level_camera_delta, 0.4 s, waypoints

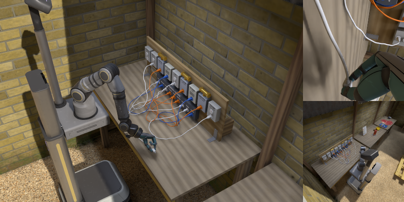R -3 1262 1116, 36 64 -67, 88 0 47, 4, tips 13 26 104, 13 48 106, 6 37 56. Base. Camera 1318, -1 63 78, 100 1 0

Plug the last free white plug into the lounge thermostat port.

R518426551500481501497t501513496i502488496m500501497 B500500500
